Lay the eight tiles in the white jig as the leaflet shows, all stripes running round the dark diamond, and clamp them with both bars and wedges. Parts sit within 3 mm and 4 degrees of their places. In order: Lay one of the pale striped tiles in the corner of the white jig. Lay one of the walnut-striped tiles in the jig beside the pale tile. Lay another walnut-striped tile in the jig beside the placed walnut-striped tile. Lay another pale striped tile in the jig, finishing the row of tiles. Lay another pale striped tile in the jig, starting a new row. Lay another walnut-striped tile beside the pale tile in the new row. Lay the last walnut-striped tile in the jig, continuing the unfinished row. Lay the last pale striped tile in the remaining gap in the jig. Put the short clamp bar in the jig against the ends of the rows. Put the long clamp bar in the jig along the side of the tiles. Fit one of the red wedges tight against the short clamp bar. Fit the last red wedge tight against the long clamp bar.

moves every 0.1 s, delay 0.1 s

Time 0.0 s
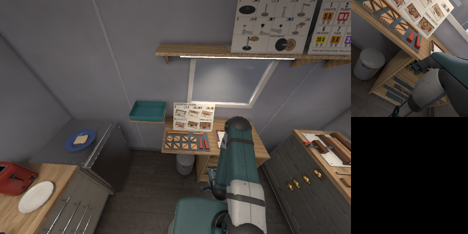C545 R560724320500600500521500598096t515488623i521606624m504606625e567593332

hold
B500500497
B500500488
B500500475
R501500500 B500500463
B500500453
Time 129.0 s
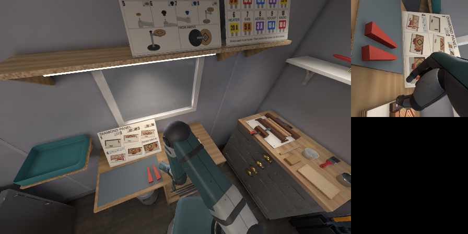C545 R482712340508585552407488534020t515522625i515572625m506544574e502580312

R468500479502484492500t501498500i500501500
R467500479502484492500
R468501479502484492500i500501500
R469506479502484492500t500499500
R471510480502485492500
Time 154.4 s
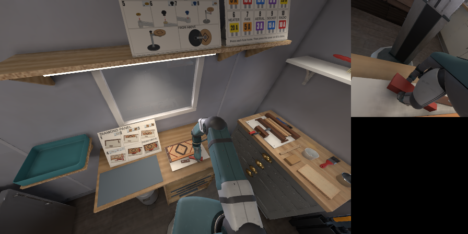C545 R546723361518598510484513402010t517529624i516564625m507545563e542596334

R492500499t500503499i500497499
R496500500500500499500t500499500i500501500
Rt500497500i500503500
Rt500495500i500505500
Rt500493500i500507500m500499505
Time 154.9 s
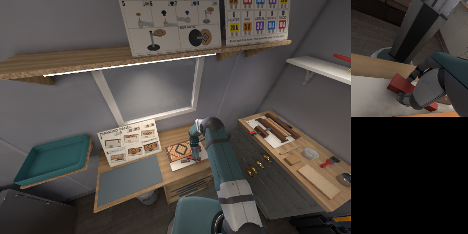C545 R544723361519598510484513402015t516525624i516568625m507545563e540596334

Rt499495500m500500506
Rm500500506
Rm499500506
R502500499m499499505
R504500498500500501500
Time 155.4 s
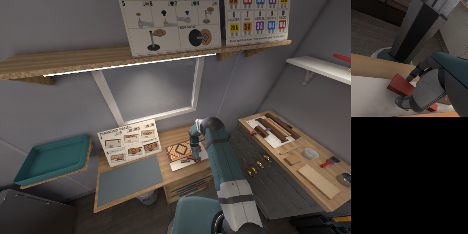C545 R544723361519598510484513402023t516521624i516573625m506544572e541596334

R510500498500500502500
R516500498501500503500
R519500497501499504500
R519499496500499504500
R515499498500500503500
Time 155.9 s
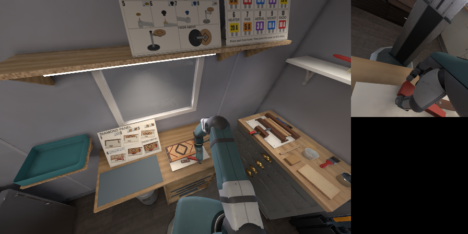C545 R552723359513598511485513402022t515520624i516574625m506543574e548594334

R510500499
R505500499
hold
hold
R501500496498499500500
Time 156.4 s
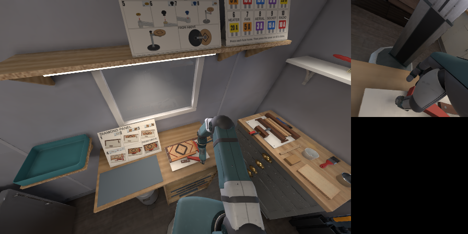C545 R555723359512599511484513402022t515520624i516574625m506543574e550594334

R503500492495499501500
R504500488493500501500
R504501486492500501500
R500501490493500500500
R495500496496500499500
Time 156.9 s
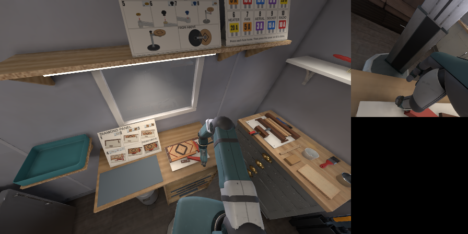C545 R556723353511599499485501401022t515520624i516574625m506543574e551596335

R491500500499500498500
R490500501500500497500
R490500504
R490500507499500498500
R488500509499500497500
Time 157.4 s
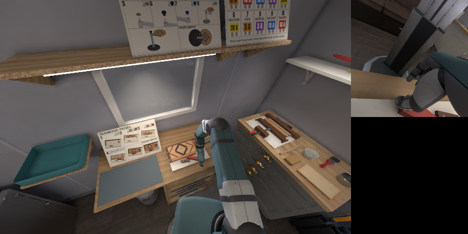C545 R552723354514599498485500401022t515520624i516574625m506543574e548597335

R487500511500500497500
R487500512500500497500
R486500511499500497500
R485500510499500497500
R484500507500500496500
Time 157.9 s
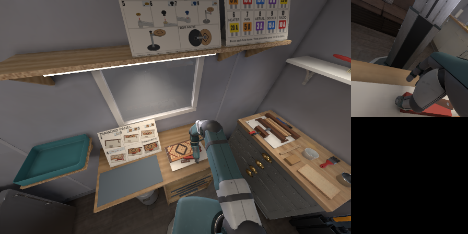C545 R544723360521598496485500401022t515520624i516574625m506543574e540604335

R484500502500500496500
R484500499500500496500
R486501497500500497500
R489500497499500497500
R492500498
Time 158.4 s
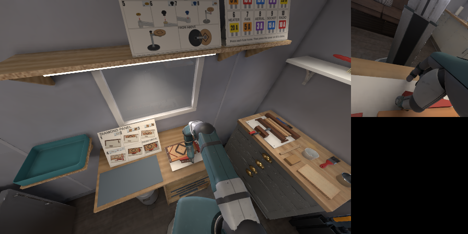C545 R536723360528596496484500401023t515520624i516574625m506543574e533606335

R494500498500500499500
R495500498500500499500
R496500499500500499500t496501500
R497500499t495502500
Rt494503500
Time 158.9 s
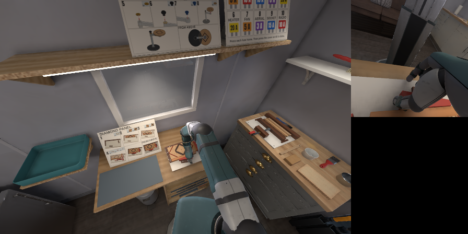C545 R534723359530595496484500401025t519518625i516574625m506543574e531607334

Rt493504500
Rt492505500
Rt491505499
R499499500t491505499
R501496500500500500500
R502489500t491505498
R502480500500501500500t493503498i500502500
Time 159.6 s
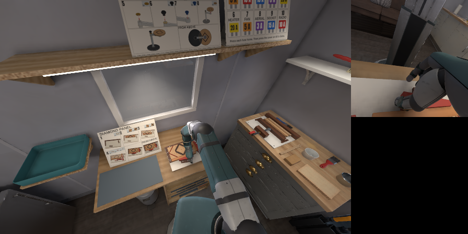C545 R535721359529595495483501401023t514520625i516574625m506543574e533604334

R502470499t495502499
R504463498t501496500i500503500
R509460495499502500500t505495501
R515459492499504500500t505493501i499504500
R525465488499506500500
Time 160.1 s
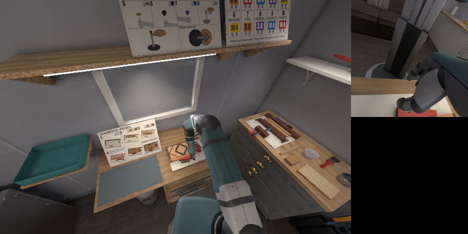C545 R539702357529595494479500402028t513517624i515577625m506543574e536586330

R534474484500509500500t502494500i500505500
R541485480500511500500t501496500i500503500
R545495478499513500500t500495500i500504500
R545499477499514500500t500497500
R541500479499513500500t500497500i500503500
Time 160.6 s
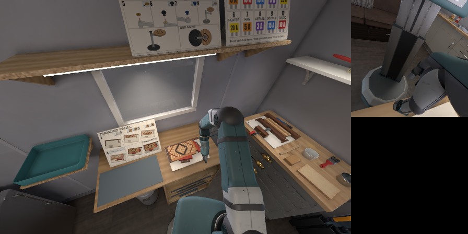C545 R562694346527596488459500409037t515510624i515583625m506543574e554575326

R531500484500510500500
R519500490500507499500
R508500495
hold
hold
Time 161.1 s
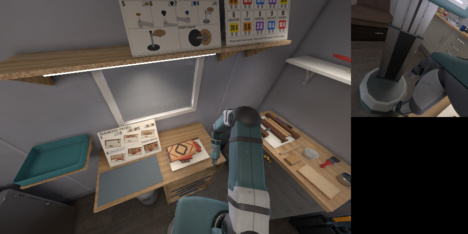C545 R572694341525596485449500414040t515509624i515585625m506543574e562573324

R499500500500500500500
hold
hold
hold
hold
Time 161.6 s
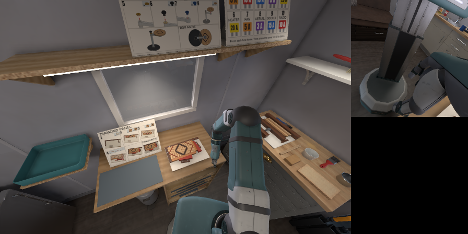C545 R572694341526595485449500414040t515509624i515585625m506543574e562573324

hold
hold
hold
hold
hold
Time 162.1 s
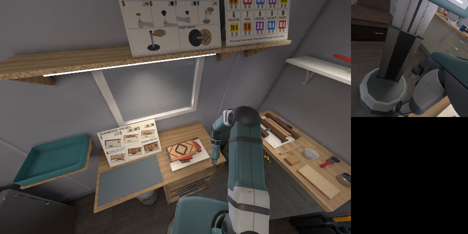C545 R572694341526595485449500414040t515509624i515585625m506543574e562573324

done
